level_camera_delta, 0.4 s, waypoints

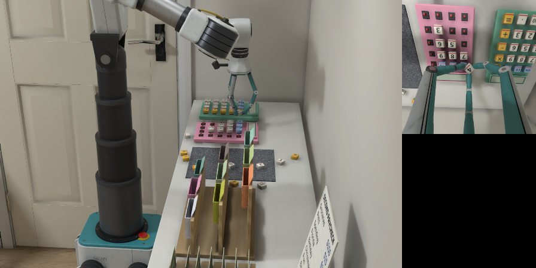R 130 786 1934, 1 100 0, 53 -1 85, 22, tips 0 -17 200, 15 9 199, -16 9 199. Base. Camera 853, 0 41 91, 100 0 0

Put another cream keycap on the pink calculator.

R447504488500583501485t500503499i496498499m504498499 B500501500
